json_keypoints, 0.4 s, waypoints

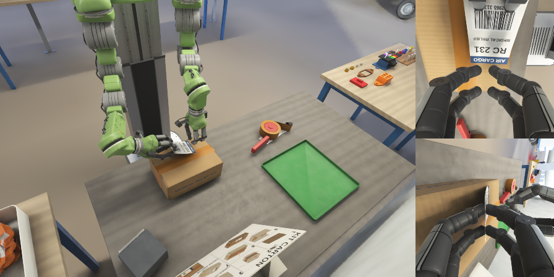R 503 -112 155, 2 85 -53, 1 53 85, 0, tips 19 -4 146, 18 7 146, -18 6 145, -18 -5 145. L 515 -4 169, 0 1 -100, -100 2 0, 9, tips 19 13 147, 18 -13 147, -18 -12 147, -18 13 147. Base. Camera 1091 -368 910, -54 41 -73, 54 84 7
{"right": {"points": [500.4, -213.7, 217.9, 503.2, -116.9, 146.4, 503.5, -106.4, 163.4], "thumb": [18.6, -4.3, 145.9], "index": [18.4, 6.9, 146.0], "middle": [-18.4, 6.2, 145.5], "ring": [-18.4, -5.3, 145.1]}, "left": {"points": [515.3, -4.5, 289.0, 500.2, -3.3, 169.0, 529.5, -4.0, 168.9], "thumb": [18.9, 12.8, 146.5], "index": [18.4, -12.5, 146.7], "middle": [-18.4, -12.1, 146.7], "ring": [-18.4, 12.5, 146.7]}, "base": [0.0, 0.0, 0.000]}

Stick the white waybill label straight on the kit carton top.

{"right": {"points": [501.6, -202.0, 214.1, 503.4, -122.4, 123.7, 503.8, -108.5, 138.2], "thumb": [18.6, 5.6, 141.1], "index": [18.4, -9.9, 137.1], "middle": [-18.4, -8.6, 138.0], "ring": [-18.4, 6.3, 139.2]}, "left": {"points": [517.8, -39.4, 250.9, 503.2, -38.5, 131.0, 532.3, -39.5, 130.9], "thumb": [18.9, 12.9, 146.6], "index": [18.4, -12.4, 147.0], "middle": [-18.4, -12.2, 146.6], "ring": [-18.4, 12.8, 146.8]}, "base": [0.2, 0.0, 0.000]}
